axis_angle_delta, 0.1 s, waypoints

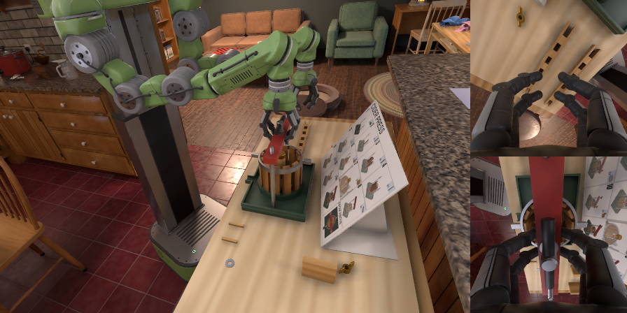R 574 62 243, 0 0 -100, 94 35 0, 29, tips 18 -22 145, 18 23 146, -18 23 146, -18 -22 146. L 482 378 192, 0 0 -100, -60 -80 0, 24, tips 18 22 145, 18 -18 145, -18 -18 145, -18 18 145. Base. Camera 956 -526 668, -58 58 -58, 75 65 -11

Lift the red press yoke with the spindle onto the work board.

right position: 0.1 0.0 0.3; rotation: 0.03 0.96 -0.26 0.2; gripper: 1.5; thumb: 0.0 2.8 -1.4; index: 0.0 -4.2 -2.3; middle: 0.0 -4.2 -2.3; ring: 0.0 4.2 -2.3
left position: 0.0 0.0 0.0; rotation: -0.28 0.90 -0.34 0.3; gripper: 3.2; thumb: 0.0 0.2 0.1; index: 0.0 -0.6 0.1; middle: 0.0 -0.7 0.1; ring: 0.0 0.7 0.1
base: 0.0 0.0 0.0
